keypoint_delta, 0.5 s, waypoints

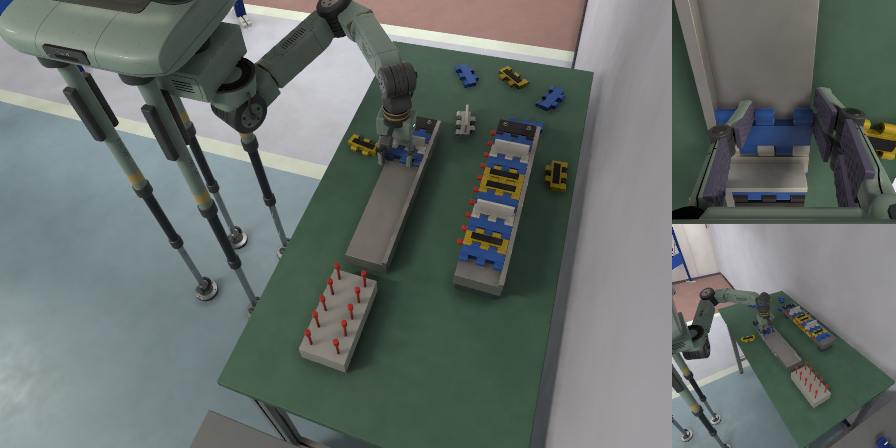R 63 981 897, -1 100 -1, -93 0 37, 56. Base. Camera 1035, -8 81 58, 100 9 0

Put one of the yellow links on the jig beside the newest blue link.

R499488500505500498496500500
